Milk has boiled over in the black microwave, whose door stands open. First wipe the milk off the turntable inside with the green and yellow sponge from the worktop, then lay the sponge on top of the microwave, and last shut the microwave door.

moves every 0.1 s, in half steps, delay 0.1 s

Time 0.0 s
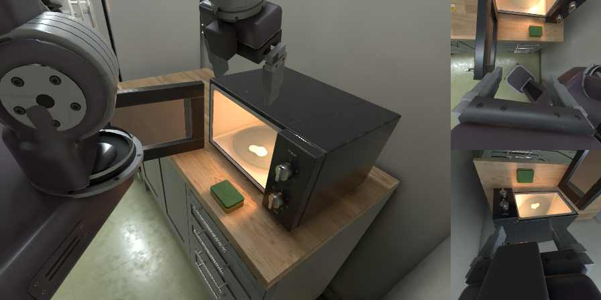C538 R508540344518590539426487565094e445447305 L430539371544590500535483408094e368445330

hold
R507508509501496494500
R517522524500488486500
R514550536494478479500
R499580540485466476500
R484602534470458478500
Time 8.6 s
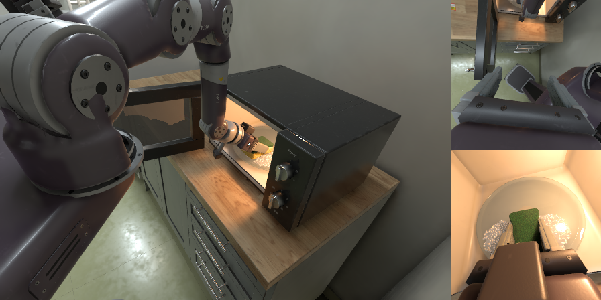C538 R536621417569557544554500416051e490520381 L430539371544590500535483408094e368445330

R509498455500502500500
R518498448500504500500
R523498456500504500500
R516500488
R501500522500498500500
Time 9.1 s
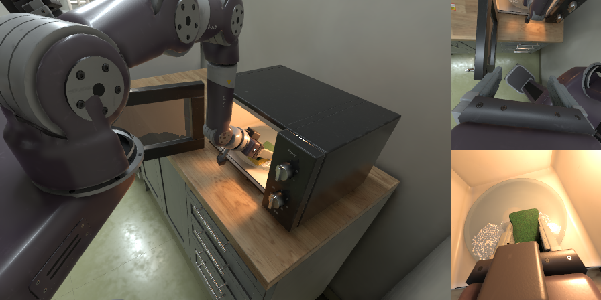C538 R540621408570558543552500415051e496520378 L430539371544590500535483408094e367445330

R478498550500494500500
R461500560500490500500
R454500565500490500500
R458498561500490500500
R474498551
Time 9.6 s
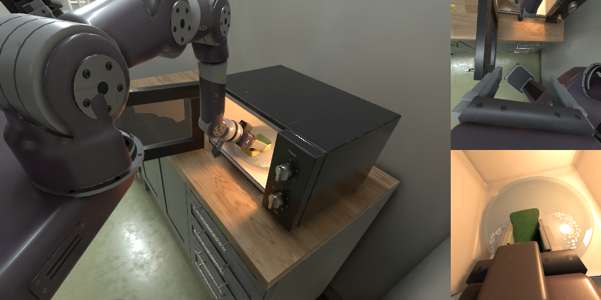C538 R532621424567557547558500419051e487521383 L430539372544590500535483408094e368445330

R496500534
R520498502
R536498472502504502500
R547500445500506500500
R550500432500506500500
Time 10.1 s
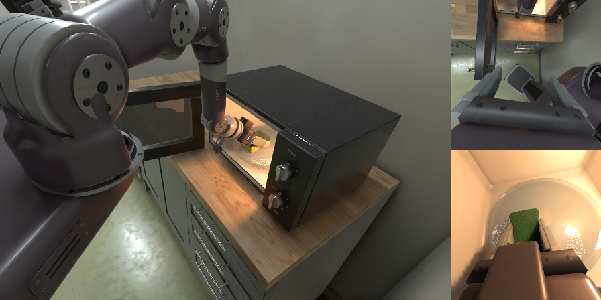C538 R538621423567557547557500418051e491521381 L430539372544590500535483408094e367445330

R549498427500506500500
R545498429500506500500
R534500436500508500500
R519500446500508500500
R499498456
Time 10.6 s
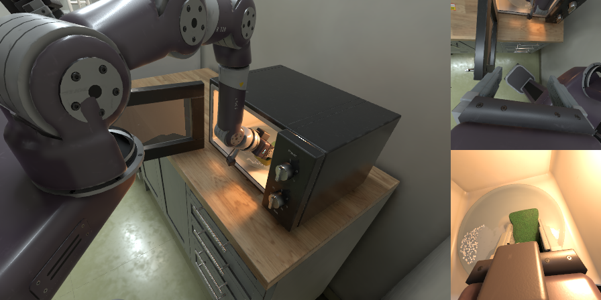C538 R547621407569558543552501415051e501520375 L430539371544590500535483408094e368445330

R482498464
R465500486500498498500
R454500511500494498500
R449498536500492500500
R447498554
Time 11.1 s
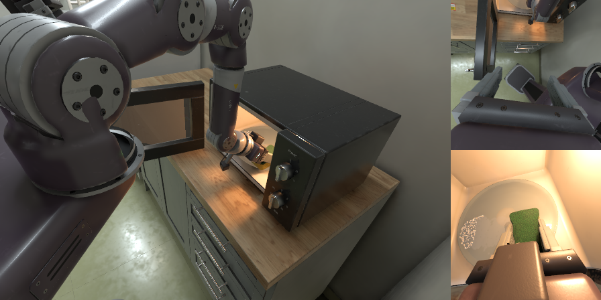C538 R539621406568557545555500416051e497520377 L430539371543590500535483408094e368445330

R448498566500496500500
R447500570500496500500
R450500568500496500500
R454498565500496500500
R467498554500494502500
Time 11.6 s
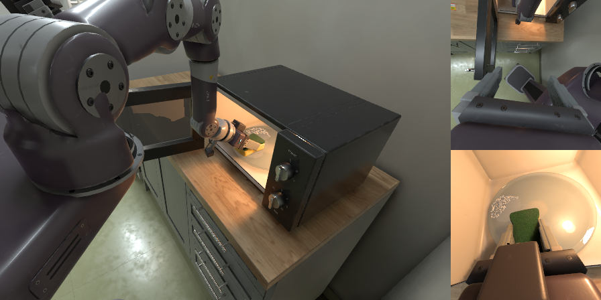C538 R527621424568557547557500418051e482521384 L430539372544590500535483408094e368445330

R482498546500492502500
R504500535500492500500
R519498524502494500500
R528492501
R525482479500502500500
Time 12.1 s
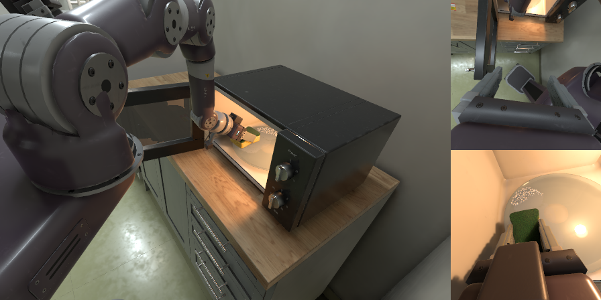C538 R528620432565557550561500421051e483522384 L430539372544590500535483408094e367445330

R505468460
R480456451500502500500
R454456434e481446504 Le500500500
R437458424
R431460417
